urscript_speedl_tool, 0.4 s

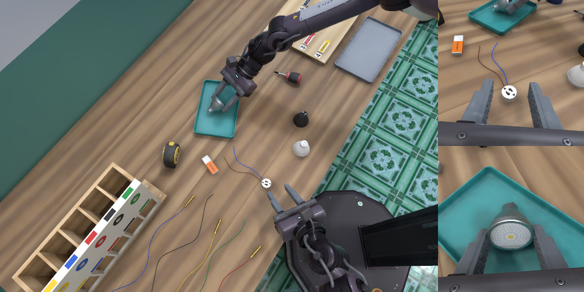R -23 868 497, -60 67 -44, -58 1 81, 49. L 132 789 181, -35 51 79, 92 0 40, 40. Camera 898, -3 93 37, 100 3 0

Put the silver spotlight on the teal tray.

speedl(in_tool([-0.004, 0.000, 0.003, -0.01, 0.01, -0.01]), a=5) # right
rq_move(108) # right
speedl(in_tool([0.027, 0.001, -0.032, 0.00, 0.00, 0.00]), a=5) # left
rq_move(163) # left
